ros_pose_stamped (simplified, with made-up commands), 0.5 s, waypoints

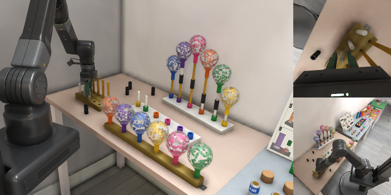R 537 93 71, 0 0 -100, 94 34 0, 30. Base. Camera -518 -669 661, 83 35 -43, 41 -91 4
pose: {position: {x: 0.5368, y: 0.0935, z: 0.0706}, orientation: {x: 0.574, y: 0.819, z: 0.000, w: 0.000}}
gripper: {position: 0.0297}
base: {forward: 0.0000, left: 0.0000, turn_left: 0.000}

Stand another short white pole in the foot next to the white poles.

pose: {position: {x: 0.5367, y: 0.0916, z: 0.0712}, orientation: {x: 0.574, y: 0.819, z: 0.000, w: 0.000}}
gripper: {position: 0.0000}
